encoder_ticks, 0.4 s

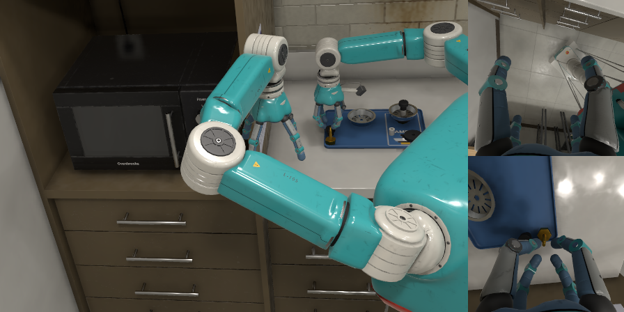R joints 75 55 -73 73 91 -84 -37, 554 -329 75, -1 0 -100, 34 94 -1, 25, tips 0 -19 123, 19 0 123, 0 19 123, -19 0 123. L joints 107 48 -71 99 -66 98 -14, 405 108 304, 0 0 -100, 0 -100 0, 126, tips 0 73 123, 73 0 123, 0 -73 123, -73 0 123. Torso joints 498. Base. Camera -323 985 1073, 57 -59 -57, -76 -64 -9
2902,2677,1216,2883,3079,1089,1628,25,0,-19,123,19,0,123,0,19,123,-19,0,123,3269,2594,1245,3169,1303,3162,1890,126,0,73,123,73,0,123,0,-73,123,-73,0,123,498,0,0,2048

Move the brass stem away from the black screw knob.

2897,2678,1216,2880,3077,1094,1623,25,0,-18,123,20,0,123,0,20,123,-20,0,123,3269,2593,1245,3169,1303,3162,1890,126,0,73,123,73,0,123,0,-73,123,-73,0,123,498,0,0,2048
